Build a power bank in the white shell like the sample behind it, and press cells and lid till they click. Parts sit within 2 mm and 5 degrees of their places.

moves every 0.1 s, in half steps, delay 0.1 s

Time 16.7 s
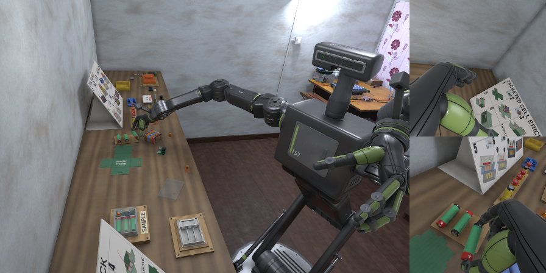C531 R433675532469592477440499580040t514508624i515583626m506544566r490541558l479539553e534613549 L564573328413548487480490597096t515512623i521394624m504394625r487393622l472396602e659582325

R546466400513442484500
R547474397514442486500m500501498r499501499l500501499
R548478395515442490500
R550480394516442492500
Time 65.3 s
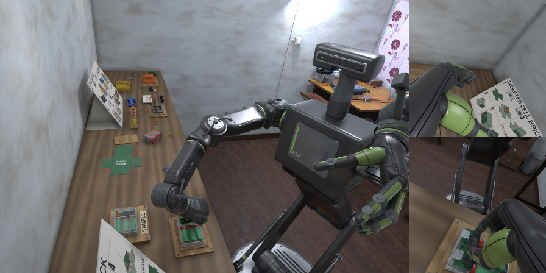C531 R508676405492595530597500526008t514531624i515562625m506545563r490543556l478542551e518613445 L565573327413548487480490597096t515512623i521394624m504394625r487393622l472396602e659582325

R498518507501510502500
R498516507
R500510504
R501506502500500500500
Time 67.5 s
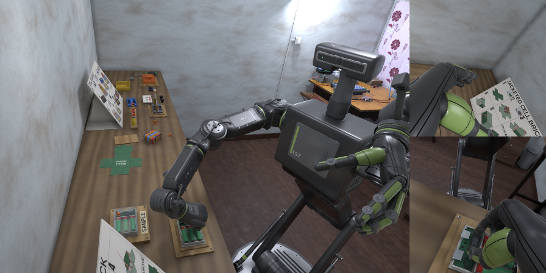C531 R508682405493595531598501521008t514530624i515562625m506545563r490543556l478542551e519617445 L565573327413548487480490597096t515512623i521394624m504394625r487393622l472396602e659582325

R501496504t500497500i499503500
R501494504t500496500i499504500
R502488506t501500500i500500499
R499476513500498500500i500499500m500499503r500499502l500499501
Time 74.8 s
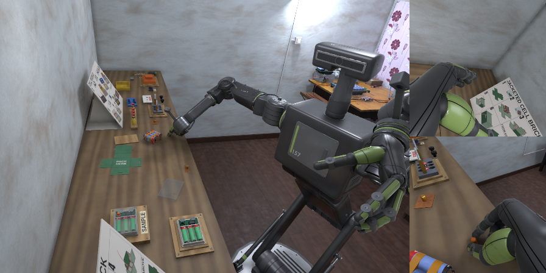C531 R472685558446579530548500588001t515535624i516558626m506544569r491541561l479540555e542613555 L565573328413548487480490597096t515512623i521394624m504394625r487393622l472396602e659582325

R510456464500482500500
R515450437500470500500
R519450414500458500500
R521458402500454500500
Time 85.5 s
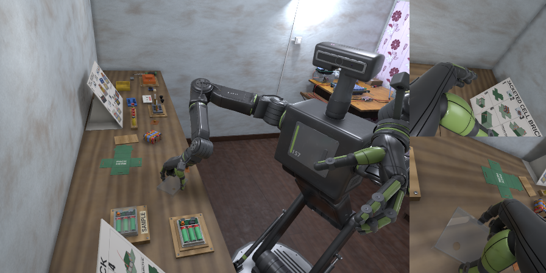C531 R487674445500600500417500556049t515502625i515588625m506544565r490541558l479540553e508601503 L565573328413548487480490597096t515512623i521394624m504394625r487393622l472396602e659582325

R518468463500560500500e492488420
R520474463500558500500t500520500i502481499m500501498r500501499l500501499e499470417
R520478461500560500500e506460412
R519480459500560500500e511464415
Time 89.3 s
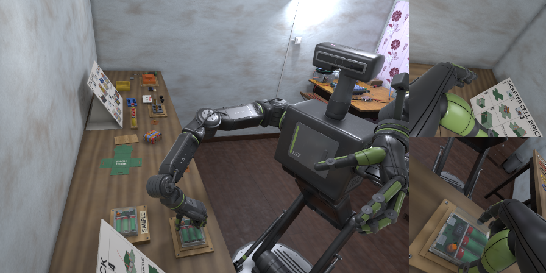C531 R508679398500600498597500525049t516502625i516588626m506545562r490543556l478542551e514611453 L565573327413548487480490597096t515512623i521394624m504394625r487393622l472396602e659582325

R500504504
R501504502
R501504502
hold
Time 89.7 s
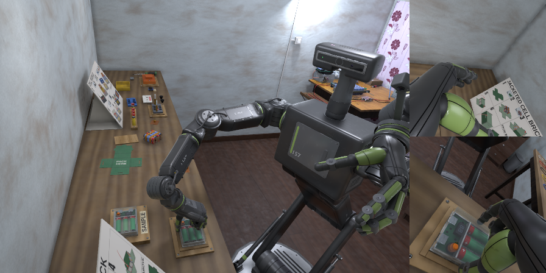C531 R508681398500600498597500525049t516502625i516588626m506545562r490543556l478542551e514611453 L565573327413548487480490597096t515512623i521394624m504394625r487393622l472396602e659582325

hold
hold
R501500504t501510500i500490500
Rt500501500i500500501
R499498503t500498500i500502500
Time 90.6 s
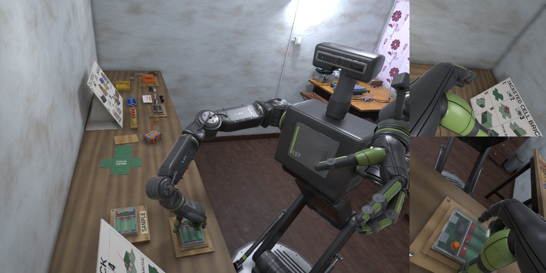C531 R507681398500600498597500525057t515497626i515592626m506545562r490543556l478542551e514612453 L565573327413548487480490597096t515512623i521394624m504394625r487393622l472396602e659582325

R501474502501508497500t500502499i500504500m500499502r500499501l500499501
R498468501501516491500t500500499m500499506r500499502l501497503
R496468501501526487500t500498499r500498506l501497504
R496470501503534484500m500500506r500499504l501500504
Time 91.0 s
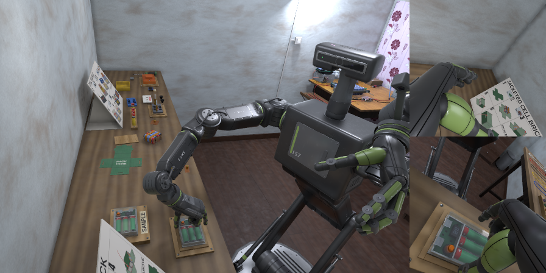C531 R507674397506600498599494513056t516499625i515596626m506544567r490541558l478540553e513610454 L565573327413548487480490597096t515512623i521394624m504394625r487393622l472396602e659582325

R496474501503538480500m500500506l501500503
R494476500501538480500m500500505r500498503
R496478501499534481500t500499500r500498504l500500502
R499482503499526485500m500500502l500500502
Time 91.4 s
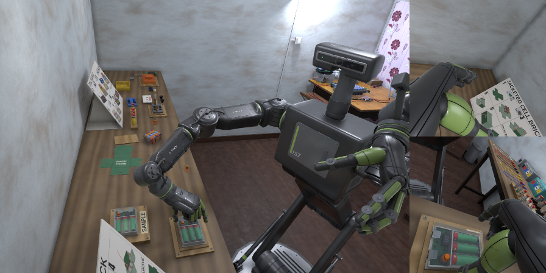C531 R506669397518598497598482488057t515498624i515596626m506544573r490540562l479540556e512612457 L565573327413548487480490597096t515512623i521394624m504394625r487393622l472396602e659582325

R499488503499516492500
Rr500501501l500500502
R503498501499502498500r500501501
R503498501r500501501
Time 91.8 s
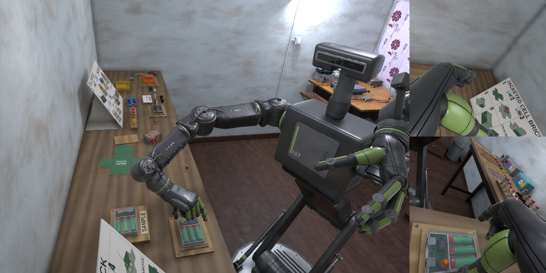C531 R506668397523597495595476478058t515497624i515596626m506544574r490539565l478540559e511612461 L565573328413548487480490597096t515512623i521394624m504394625r487393622l472396602e659582325

Rl501499501
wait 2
Rt504503501i500503499m500500501
Rt532522500i502511497m499499515r500499505l500500501
Rt554549487i506531486m497529545r499509535l499500514
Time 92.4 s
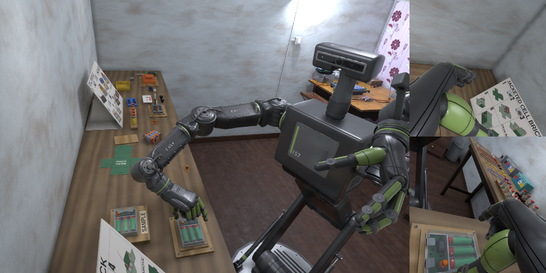C531 R506668397524597494594475478057t518499625i515598625m506543575r490540566l479539560e511612461 L565573327413548487480490597096t515512623i521394624m504394625r487393622l472396602e659582325

Rt551572468i509539477m497582543r494551554l492522540
Rt517580454i509533475m499601513r493595531l483565536
Rt487563460m501575485r494588500l480578511
Rt478535478r498550482l485558486
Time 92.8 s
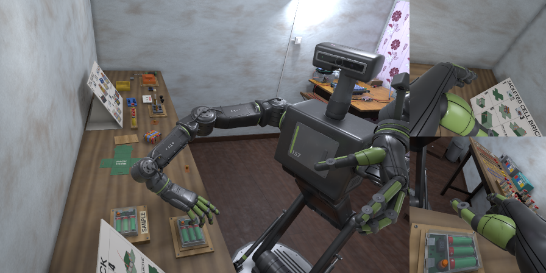C531 R506668397524597494594476478039t576582587i525640601m504632619r484610620l467580605e511612461 L565573327413548487480490597096t515512623i521394624m504394625r487393622l472396602e659582325

Rt487511494i500498502m500507494
Rt496494506i494480518m499480512r500494504l498505496
Rt495479513i490448530m499432516r502457516l502484511
Rt486465513i492420524m501404483r505415497l512440512
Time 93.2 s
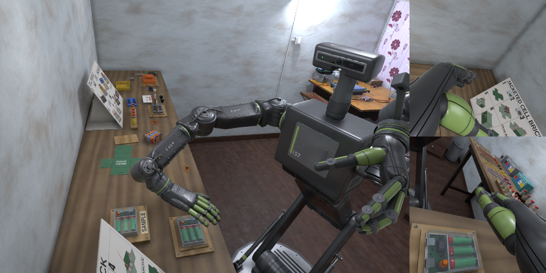C531 R506668397524597494594476478018t557599579i522631609m504634616r483632609l457619589e511612461 L565573327413548487480490597096t515512623i521394624m504394625r487393622l472396602e659582325

Rt473457503i497428509m503424455r506417460l519423480
Rt471461494i501457498m502466455r505450451l516443459
Rt480477494i501486497l510480465
Rt489487498i500496499m500499493l503498487
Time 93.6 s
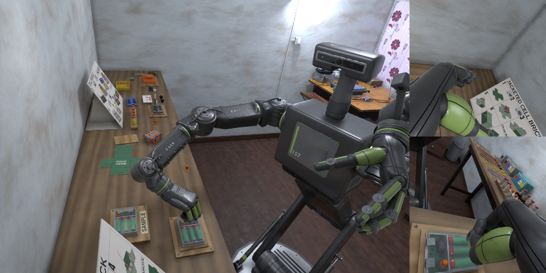C531 R506668397524597494594476478000t530551584i517551626m506544579r490541575l477539569e511612461 L565573327413548487480490597096t515512623i521394624m504394625r487393622l472396602e659582325

Rt496498497i500497499r500500494l501500495
R503508503t498498499l500500496
R505524502t498499497
R505538502
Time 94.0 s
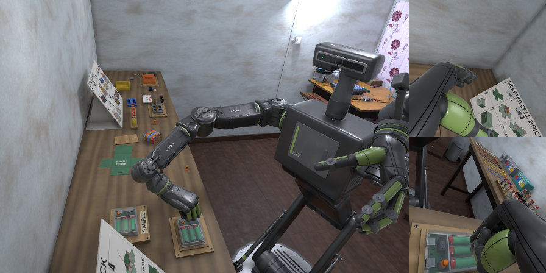C531 R506669397524597494594476478000t522544582i517548625m506544575r490540567l478539560e511613461 L565573328413548487480490597096t515512623i521394624m504394625r487393622l472396602e659582325

R505546502
R505544502
R505534502
R503524501
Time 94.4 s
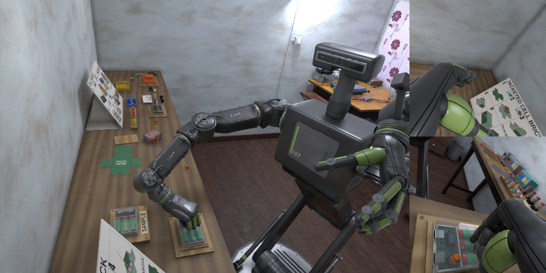C531 R507678396524597494594475478000t521544580i517548624m506544575r490540567l478538560e511618460 L565573327413548487480490597096t515512623i521394624m504394625r487393622l472396602e659582325

R499530503i500498500
R499536503
R499536503i500501500
R500530504
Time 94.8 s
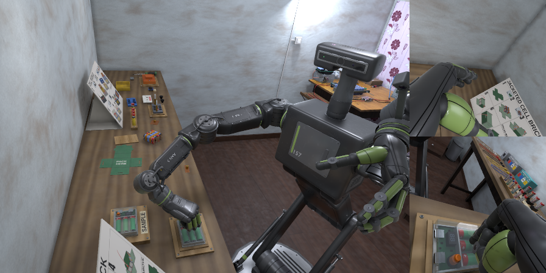C531 R507679396525597493594474478000t521544580i518546624m506544575r490540567l478538560e512620458 L566572328413548487480490597096t515512623i521394624m504394625r487393622l472396602e659582325

R498518505t500501500i500501500
R496498506i500501500
R495468504
R495444504
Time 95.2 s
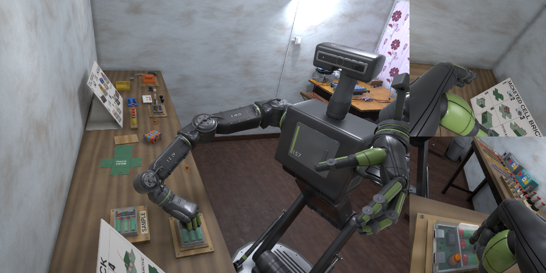C531 R507678396524597495594475478000t521544580i518545623m506544575r490540567l478538560e512619459 L565573327413548487480490597096t515512623i521394624m504394625r487393622l472396602e659582325

R498440505i499503501
R500458506
R499478503i500502501
R499490503
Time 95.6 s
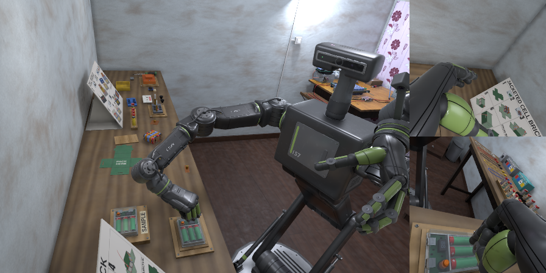C531 R506668397524597494594476478000t521544580i517546624m506544575r490540567l478538560e510613461 L565573328413548487480490597096t515512623i521394624m504394625r487393622l472396602e659582325

R501496502i500502501
R501498502
hold
hold
R503492514
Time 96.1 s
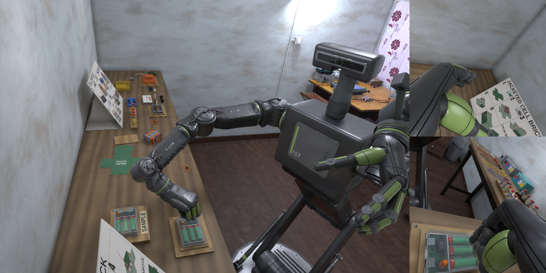C531 R506668397524597494594476478000t521544580i518547624m506544575r490540567l478538560e511613461 L565573327413548487480490597096t515512623i521394624m504394625r487393622l472396602e659582325

R503484526
R504472545
R508462561
R509456569
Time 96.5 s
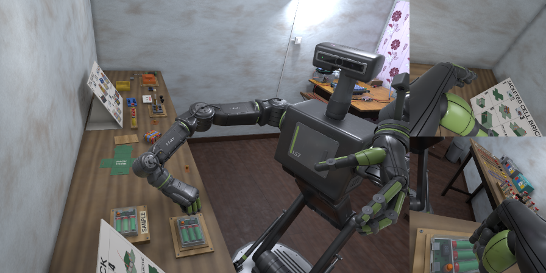C531 R506665402524597495594476478000t521544580i518547624m506544575r490540567l478538560e508610468 L565573327413548487480490597096t515512623i521394624m504394625r487393622l472396602e659582325

R509454571e492464577
R509454571
R507454572
R506454568
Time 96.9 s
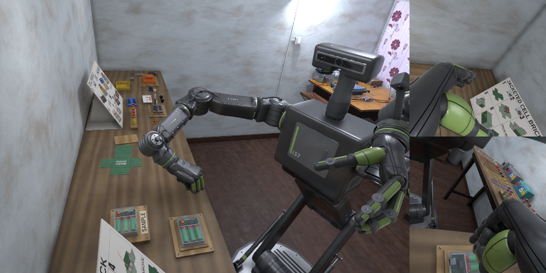C531 R508655417523597494595476478000t521544580i518547624m506544575r490540567l478538560e506603486 L565573328413548487480490597096t515512623i521394624m504394625r487393622l472396602e659582325

R508458563
R507468547
R504478528
R503488514
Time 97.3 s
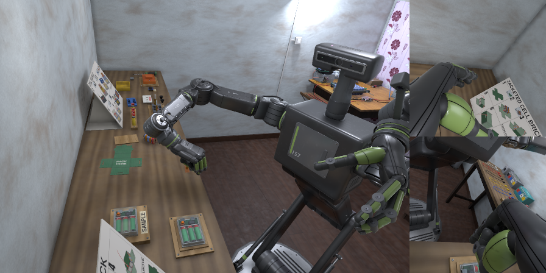C531 R510646430523597494595476478000t521544580i518547624m506544575r490540567l478538560e507599500 L565573328413548487480490597096t515512623i521394624m504394625r487393622l472396602e659582325

hold
hold
hold
hold
hold
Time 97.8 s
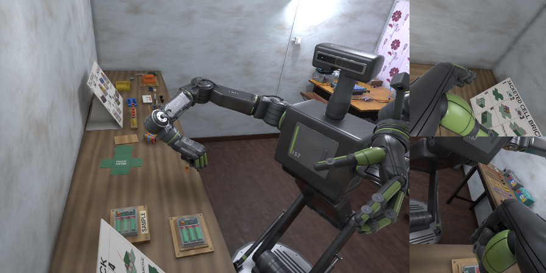C531 R510645432524597494594476478000t521544580i518547624m506544575r490540567l478538560e508598501 L565573328413548487480490597096t515512623i521394624m504394625r487393622l472396602e659582325

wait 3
Rt500500502i499504501
R503498501t500499515i498518504m500501511r500499504l500500501
Rt497483536i498533504m499509531r499501524l501497514
Rt495455540i502547500m498538546r498527550l499511539
Rt495446526i502540497m498559537r498555549l495544546
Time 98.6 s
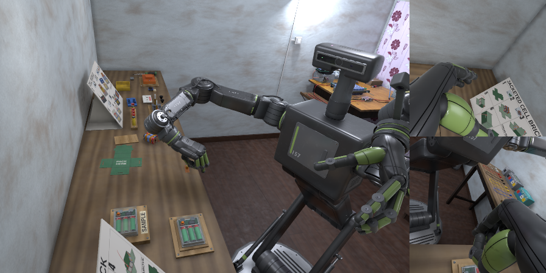C531 R510645431524597494594476478006t519537607i516570629m505547598r490538583l479536569e508598501 L565573328413548487480490597096t515512623i521394624m504394625r487393622l472396602e659582325

Rt497461508i504527496m499552518r498563527l494566526
Rt499482498i503515496m500528502r500536506l496550504
Ri503507498m500509499r500516498l498525493
Rr500507499l500508496
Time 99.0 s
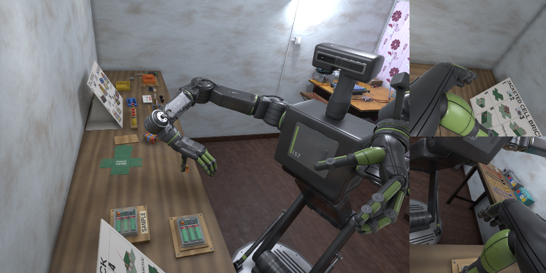C531 R510645431524597494594476478096t515489623i520603625m504605625r488600623l472598605e508598501 L565573328413548487480490597096t515512623i521394624m504394625r487393622l472396602e659582325

hold
Rl500502499
hold
hold
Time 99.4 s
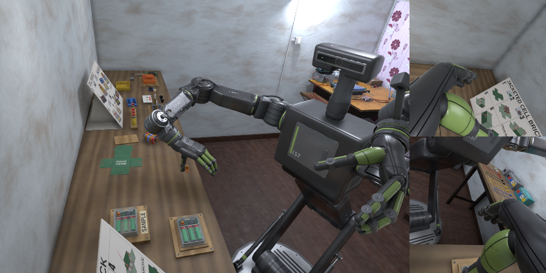C531 R510645431524597494594476478096t515488623i521606624m504606625r488606622l472604602e508598501 L565573328413548487480490597096t515512623i521394624m504394625r487393622l472396602e659582325

hold
hold
hold
hold
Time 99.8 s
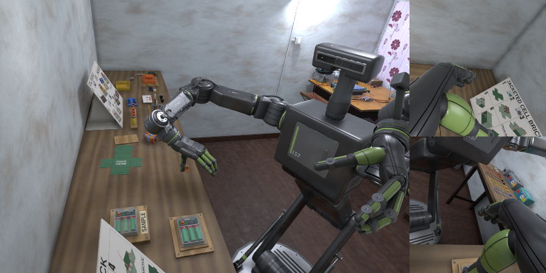C531 R510645431524597494594476478096t515488623i521606624m504606625r488606622l472604602e508598501 L565573328413548487480490597096t515512623i521394624m504394625r487393622l472396602e659582325

done
